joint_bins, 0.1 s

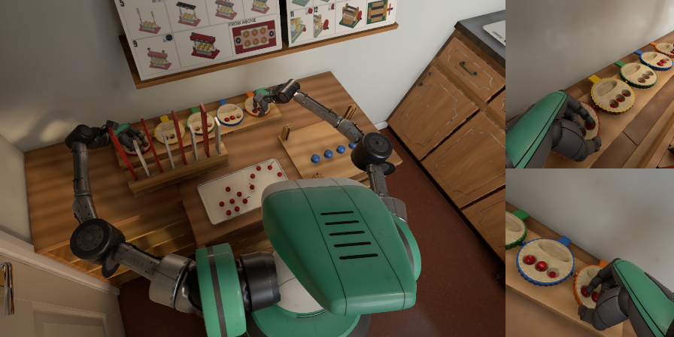R joints 103 24 -87 63 77 -56 33, 727 -70 56, -3 14 -99, 98 21 0, 13, tips 15 27 124, 15 66 126, 6 43 70, -10 40 64, -22 40 57. L joints 96 60 -80 55 124 -68 -11, 635 383 58, -19 -54 -82, -98 20 10, 13, tips 15 -27 124, 15 -66 126, 7 -45 71, -10 -41 62, -22 -40 57. Torso joints 154. Base. Camera -6 211 923, 47 -20 -86, -24 -97 9

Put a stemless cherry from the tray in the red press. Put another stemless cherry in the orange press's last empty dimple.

129 127 129 127 128 127 128 35 128 128 128 128 128 128 128 128 129 128 128 128 128 128 128 129 127 128 127 128 127 128 36 128 128 128 128 128 128 128 128 128 128 128 129 128 128 128 128 128 128 128
